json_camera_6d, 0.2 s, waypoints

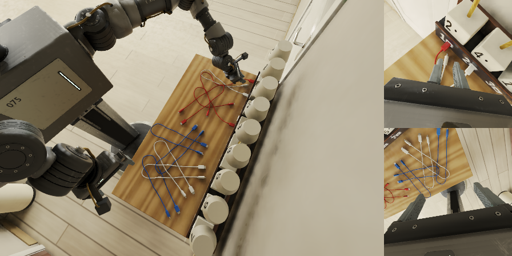R -228 146 510, 4 34 94, -67 71 -23, 110. L 278 -270 938, 67 18 72, 12 93 -35, 24. Camera 1728, -4 -34 -94
{"right": {"position": [-0.228, 0.146, 0.510], "rotation": [0.741, 0.619, -0.260, -0.670, 0.707, -0.227], "gripper": 0.110}, "left": {"position": [0.278, -0.270, 0.938], "rotation": [0.736, -0.322, -0.595, 0.125, 0.929, -0.349], "gripper": 0.024}}

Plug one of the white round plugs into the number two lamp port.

{"right": {"position": [-0.229, 0.146, 0.510], "rotation": [0.741, 0.619, -0.261, -0.670, 0.707, -0.226], "gripper": 0.110}, "left": {"position": [0.275, -0.262, 0.953], "rotation": [0.727, -0.367, -0.581, 0.189, 0.920, -0.344], "gripper": 0.024}}
